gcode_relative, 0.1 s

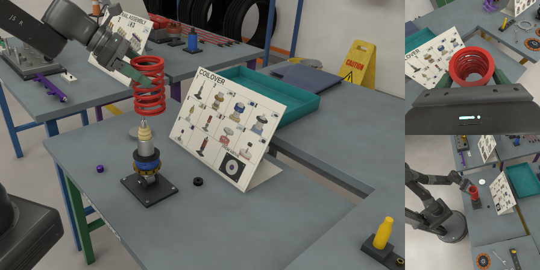R 438 -230 405, 29 -74 -61, -93 -37 0, 82. Base. Camera -267 -629 724, 80 29 -52, 35 -94 2

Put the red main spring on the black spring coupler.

G91 G1 X9.2 Y12.7 Z1.0 A-0.2 B0.0 C0.9 S72.2
